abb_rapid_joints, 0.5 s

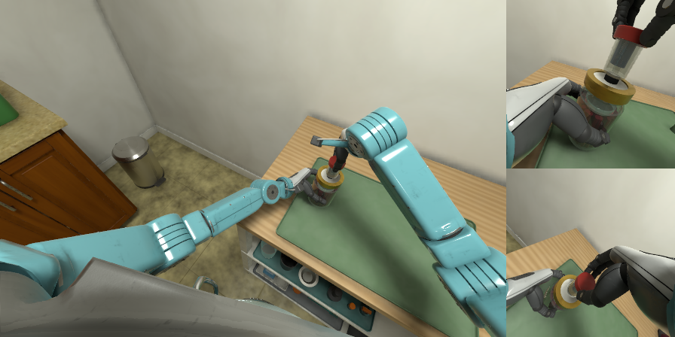R joints 44 16 -44 105 11 -100 53, 515 -113 208, 0 0 -100, 99 -16 0, 34, tips 16 22 124, 24 72 125, 6 72 125. L joints 30 -1 -44 57 61 -16 25, 516 -112 61, 1 -87 -50, -100 -1 0, 73, tips 15 -4 124, 21 -91 126, 4 -92 125. Torso joints 413. Base. Camera 109 19 642, 59 15 -79, 25 -97 0
T_ROB_R: MoveAbsJ [43.9,16.4,-43.6,104.7,10.7,-99.7,52.7], vmax, fine, tool0;
T_ROB_R: g_MoveTo 34.4;
T_ROB_R: Set_thumb [15.6,22.2,124.4];
T_ROB_R: Set_index [24.4,71.7,125.3];
T_ROB_R: Set_middle [6.5,71.5,124.9];
T_ROB_L: MoveAbsJ [29.6,-0.6,-44.0,57.2,60.6,-15.7,24.8], vmax, fine, tool0;
T_ROB_L: g_MoveTo 72.7;
T_ROB_L: Set_thumb [15.3,-3.5,124.5];
T_ROB_L: Set_index [20.8,-90.5,125.9];
T_ROB_L: Set_middle [4.2,-91.9,125.3];
Set_torso [412.7];
Set_base [0.0,0.0,0.0];

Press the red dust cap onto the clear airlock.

T_ROB_R: MoveAbsJ [43.2,16.5,-43.9,104.1,10.3,-98.6,52.8], vmax, fine, tool0;
T_ROB_R: g_MoveTo 19.3;
T_ROB_R: Set_thumb [20.1,54.2,113.4];
T_ROB_R: Set_index [22.1,54.9,120.5];
T_ROB_R: Set_middle [6.3,56.7,119.8];
T_ROB_L: MoveAbsJ [29.7,-0.6,-44.1,57.0,60.9,-15.6,24.6], vmax, fine, tool0;
T_ROB_L: g_MoveTo 57.8;
T_ROB_L: Set_thumb [17.0,-26.5,123.4];
T_ROB_L: Set_index [20.0,-75.4,125.9];
T_ROB_L: Set_middle [4.6,-85.5,125.0];
Set_base [-0.2,0.1,0.0];
